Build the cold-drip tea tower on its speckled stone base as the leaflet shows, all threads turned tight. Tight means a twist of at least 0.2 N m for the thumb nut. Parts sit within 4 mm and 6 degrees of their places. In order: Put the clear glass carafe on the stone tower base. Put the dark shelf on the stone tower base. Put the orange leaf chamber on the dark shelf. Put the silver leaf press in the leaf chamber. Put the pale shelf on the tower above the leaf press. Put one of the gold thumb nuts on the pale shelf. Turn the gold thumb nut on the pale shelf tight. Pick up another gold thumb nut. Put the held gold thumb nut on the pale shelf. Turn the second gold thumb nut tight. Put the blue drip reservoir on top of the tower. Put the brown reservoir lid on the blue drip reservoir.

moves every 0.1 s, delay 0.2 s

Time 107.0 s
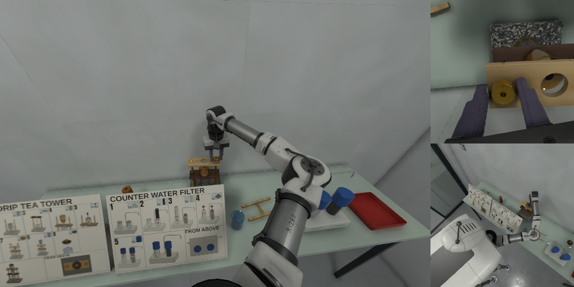C534 R503614383500600501406500467034e559569313

hold
hold
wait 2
R501500500500515500500e499501501
R501500501500530500500
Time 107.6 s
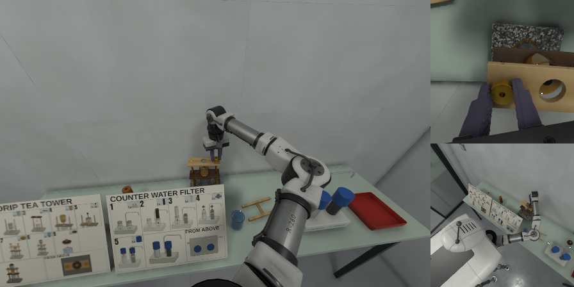C534 R503614383500600500407500464025e559569313

R501500501500542500500
R501500501500550500500
R501500500500554500500
R502500500500554500500
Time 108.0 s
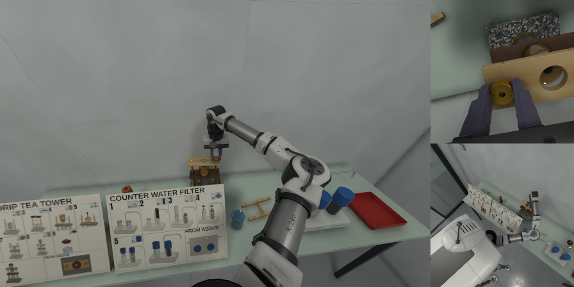C534 R503614383500600500401500510025e559568313

R502500500500554500500
R502500500500555499500
R502500501500555499500
R502500500500554499500e500496499
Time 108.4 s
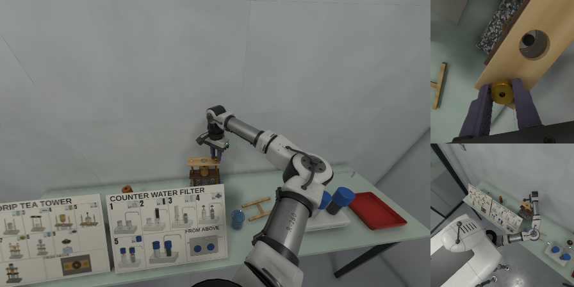C534 R503614383500600500437500578025e559565313

R502500500500554499500
R502500500500555499500
R502500500500555499500
R502500500500553499500
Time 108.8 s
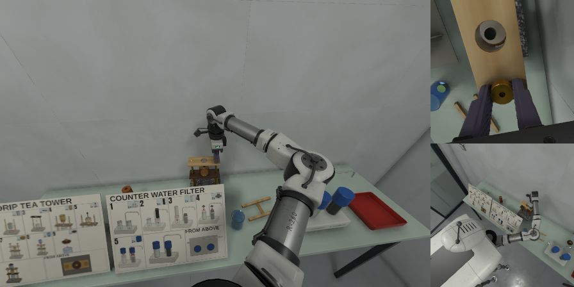C534 R503614383499600500511500599025e559564312

R502500500500547499500
R502500500500538499510
R502500500500522499500
hold
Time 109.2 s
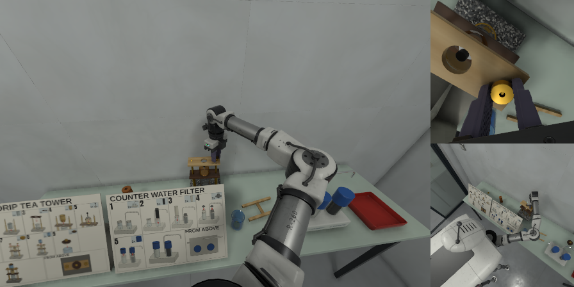C534 R503614383499600500573501568025e559561312

R501500500500502499500
R500500500500498499500
R499500500500486500500
R500500500500472500500
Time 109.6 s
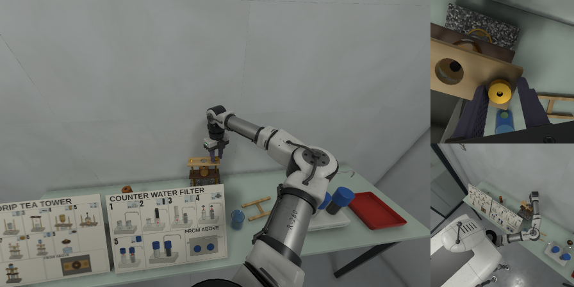C534 R503614383500600500581500558035e558560312

R500500500500459500500
R500500500500451500500
R500500500499447500500
R500500500499446500500
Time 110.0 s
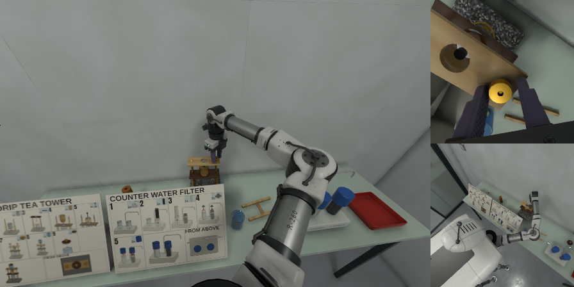C534 R503614383500600500546500589035e559562312

R500500500500447500500
R500500500500447500500
R500500500499447500500
R499500500499447500500
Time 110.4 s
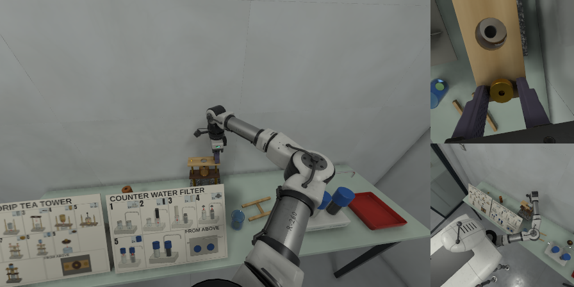C534 R503614383500600501470500595035e559565312

R500500500500446500500
R500500500500446500500
R500500500499447500500
R499500500499448500500
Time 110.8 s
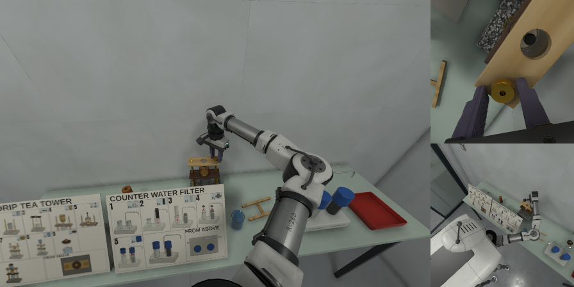C534 R503614383500600501411500545035e559567313

R500500500500454500500
R500500500500464500465
R500500500500479500500
hold
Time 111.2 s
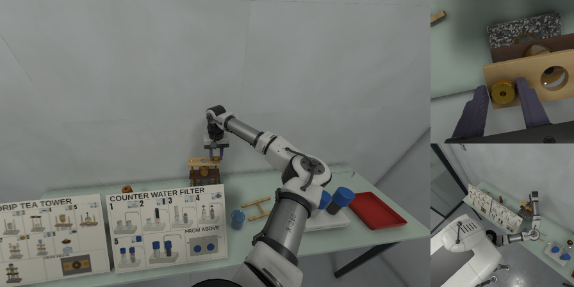C534 R503614383500600501403500476035e559569313

hold
hold
hold
hold
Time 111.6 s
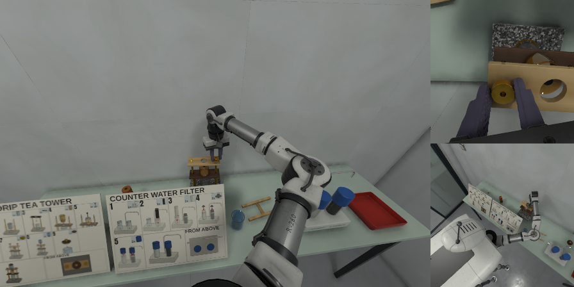C534 R503614383500600500406500465025e559569313

hold
R501500500500514500500
R501500500500530500500e500500500
R501500500500543500500
R501500500500550500500
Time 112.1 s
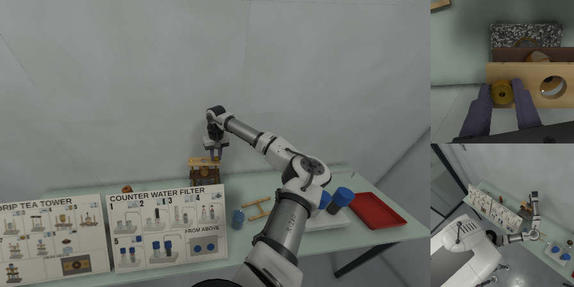C534 R503614383500600500401500484025e559569313

R501500500500553500500
R501500500500554500500
R502500500500554500500
R502500500501554500500
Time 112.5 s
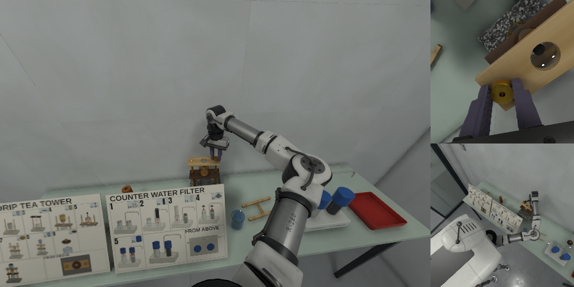C534 R503614383500600500417500556025e559567313

R502500500501555499500
R502500500500555499500
R502500500500554500500e500498500
R502500500500554500500
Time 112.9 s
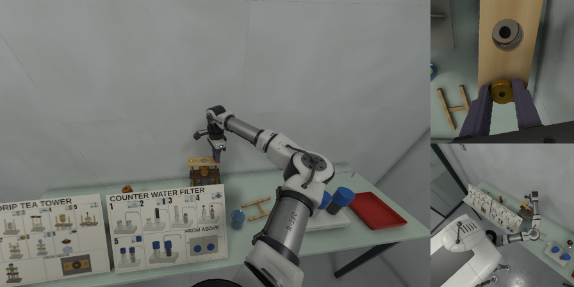C534 R503614383500600500482500598025e559564312

R502500500500555499500
R502500500500554499500
R501500500501548499500
R501500501501539500500
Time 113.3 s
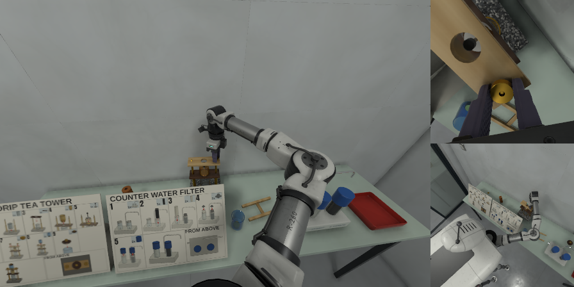C534 R503614383500600500555500583025e559563312

R501500501500523500500
hold
hold
hold
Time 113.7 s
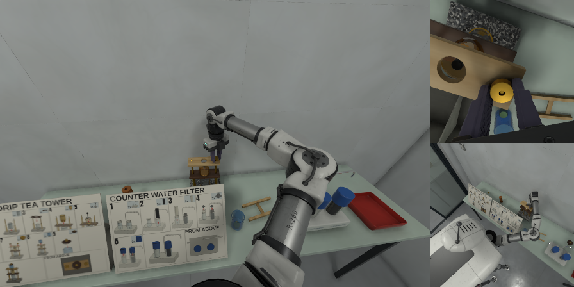C534 R503614382500600500581500559025e558561312

R501500501501502500511
hold
hold
hold
hold
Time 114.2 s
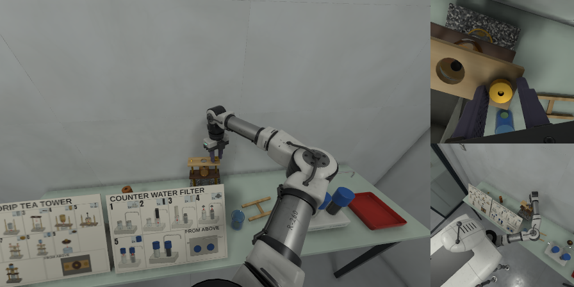C534 R503614383500600500581500558036e559561312

hold
hold
R498487499
R495472498500500500534
R484463492
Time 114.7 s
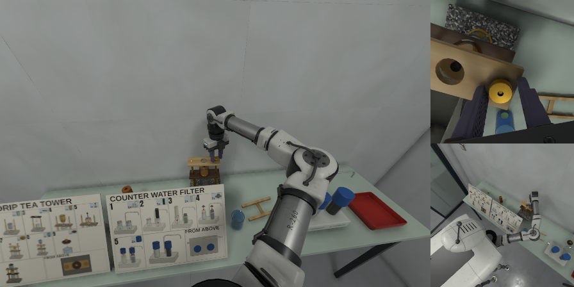C534 R503612382500600500582500558036e558560311

R473463486501500500500
R461472481503501502500
R455482477504502503500
R452492475505503504500
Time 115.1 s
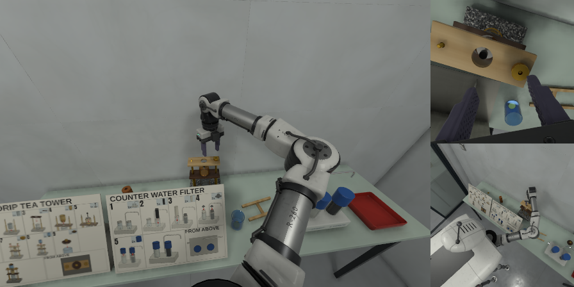C534 R492598377499600503582499557070e555552312

R450497475505503504500
R449501477504502503500
R449502478504501503500
R448503481504502503500e477505517
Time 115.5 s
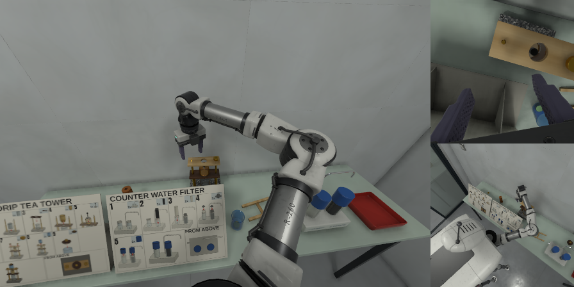C534 R471596367495599510584499554070e550549314

R446502484504502503500e473512521
R445503488504502503500e468508520
R445503491505502503500
R445503494505502503500
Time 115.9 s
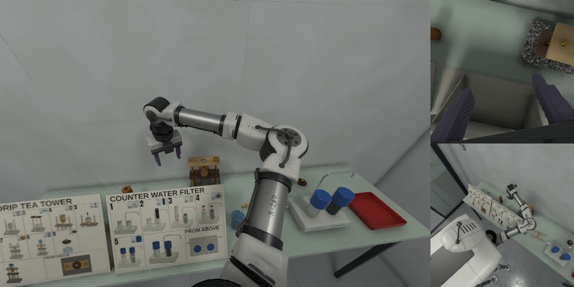C534 R448597360491598516586499552070e538551321

R444502497505502503500
R444502501505502503500
R444502504505501503500
R445503506504501503500
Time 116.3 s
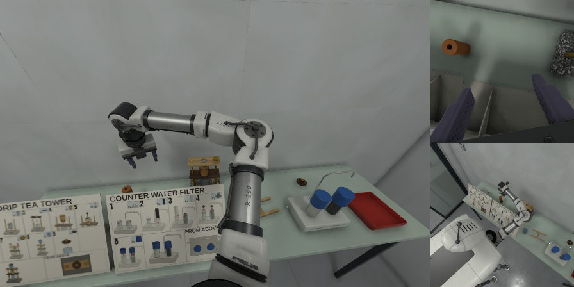C534 R424598358488596524587499549070e519549327

R445502507504502503500
R447502507505502503500
R452502506505501502500
R464502504504501502500
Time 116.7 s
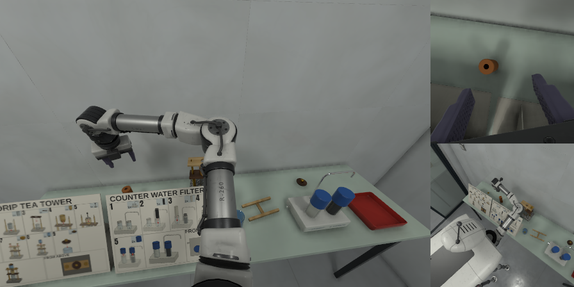C534 R401599361485594530589500546070e498550329

R476501503
R489501503
hold
hold
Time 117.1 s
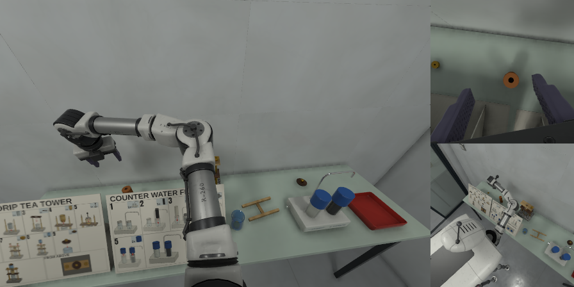C534 R389599362484593533589500545070e487551328

hold
B500502500
B500507500
B500513500
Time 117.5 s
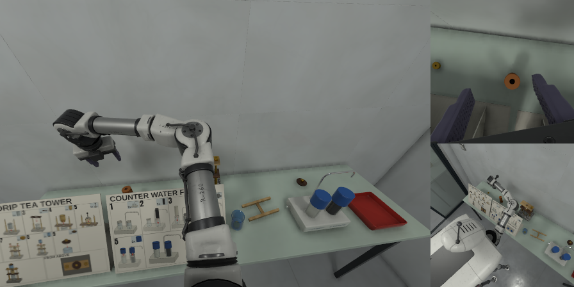C534 R389599362483593533589500546070e487551328

B500520500
B500526500
B501531500
B501535500
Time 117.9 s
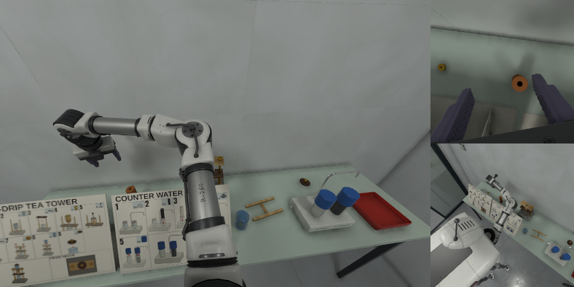C534 R389599363483593533589500546070e487551328

B501538500
B501540500
B501541500
B501541500
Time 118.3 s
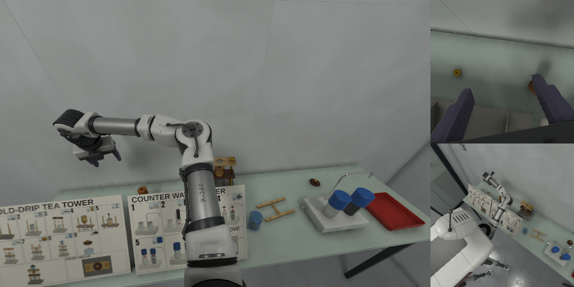C534 R389599363483593533589500546070e488551328

B501539500
B501536500
B501531499
B501526499
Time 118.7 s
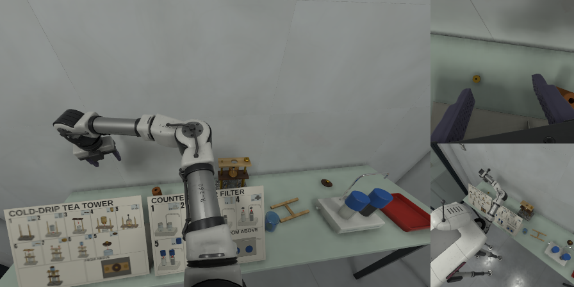C534 R389600362484593533589500546070e488551328

B500521500
B500515501
B500508500
hold
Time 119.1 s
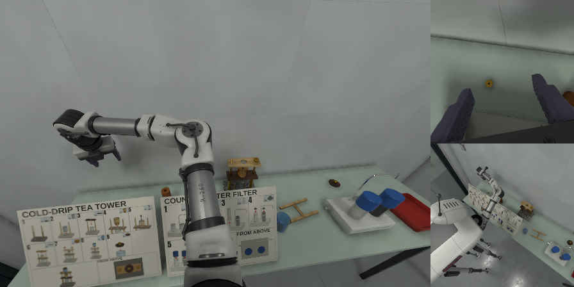C534 R389600363484593533589500546070e488551328

hold
hold
hold
hold
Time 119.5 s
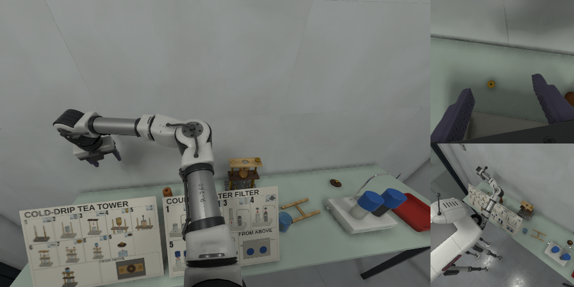C534 R389599363483593533589500546070e488551328

hold
hold
Re500495498
Re500485494
Re499478491
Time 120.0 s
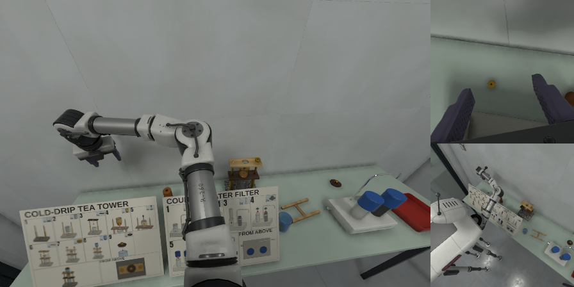C534 R389599362483593533589500546070e488550328

Re498478490
hold
hold
hold
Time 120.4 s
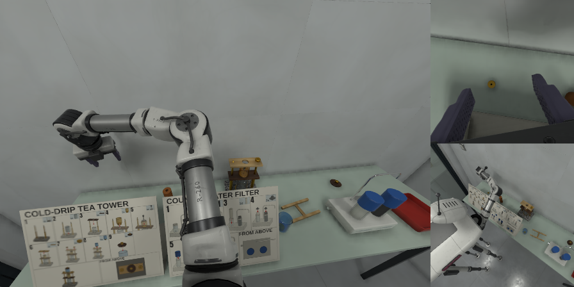C534 R389599362484593533589500546070e487542325

R498512499499495498482e499513506
R495525496497489496500e495524510
R492539494495485495500e491529510
R490546493495482494500
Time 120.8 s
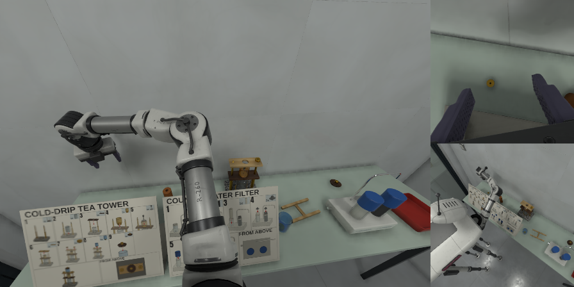C534 R388605362484594530585498552063e486548327

R490549491495479493500
R490549491495479493500
R490550492494479493500
R490550492494479493500
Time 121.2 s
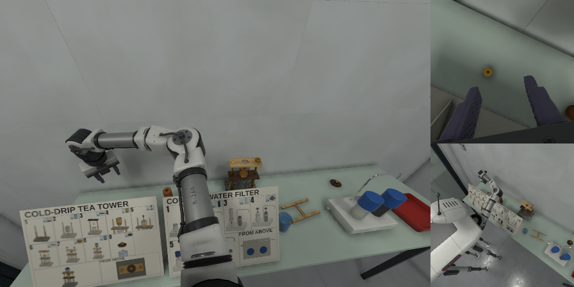C534 R384625358486597518566495575052e480560330

R490550492495479493500
R490548492495480493500
R491545493495481493500
R493541493496483494500
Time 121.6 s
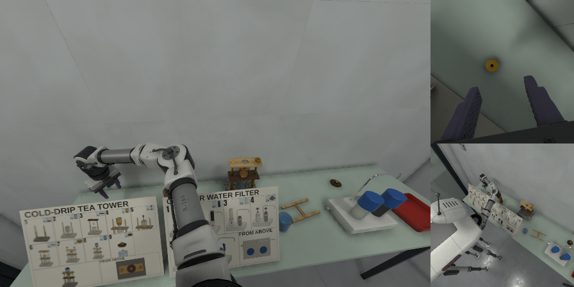C534 R380646355493600506540497592052e470574328

R495530495497487496500
R496519497498491497500
R498509499
hold
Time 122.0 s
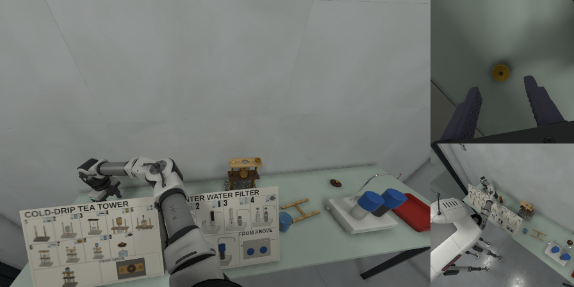C534 R377660353500600500520500598052e461583325

hold
hold
hold
hold
Re498491499
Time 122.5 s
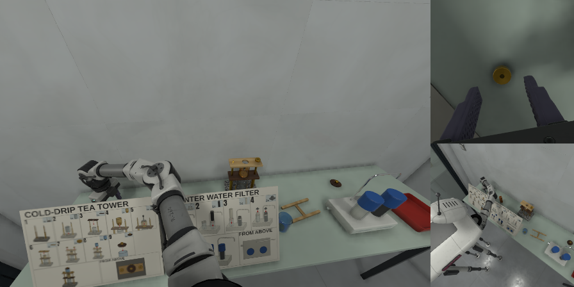C534 R377660353500600500520500598052e461584325

hold
Re492480495
Re490475494
Re487468492
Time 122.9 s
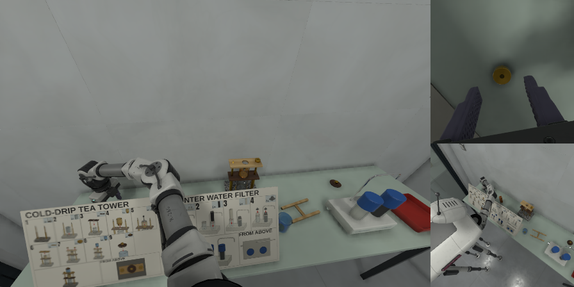C534 R377661353500600500520500598052e460582325

R500497502500500500500e489474491
Re492487494
hold
hold
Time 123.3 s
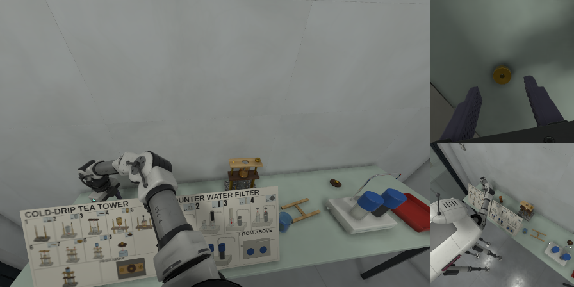C534 R377660353500600500519500598052e455571321

hold
R500508500
R500516500
R500521499e500519502
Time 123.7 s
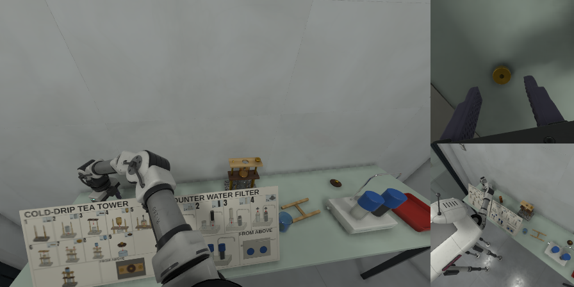C534 R377661353500600500519500598052e455571321

R500521499
R500518500
R500512500
R500506500
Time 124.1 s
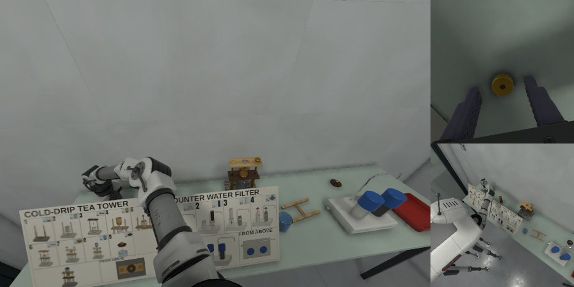C534 R377670353500600500519500598052e454578321

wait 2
R500500500500500500460
R500500500500500500460
R500500500500500500460
hold
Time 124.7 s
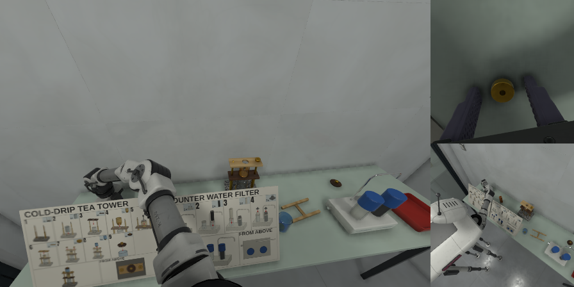C534 R377671353500600500519500598052e454579321

R500500500500500500464
hold
hold
hold
